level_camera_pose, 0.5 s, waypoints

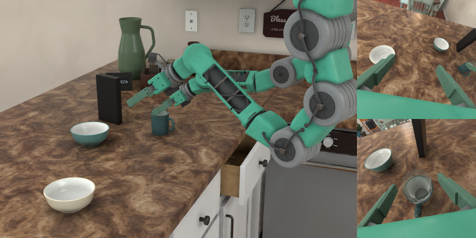R -80 686 2025, -78 57 27, 33 0 94, 102. L -120 480 1519, -71 60 37, 47 0 89, 104. Base. Camera 798, 0 34 94, 100 1 0
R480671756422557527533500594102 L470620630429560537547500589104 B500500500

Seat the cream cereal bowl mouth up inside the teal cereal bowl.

R485663743420555523520489597041 B501500500
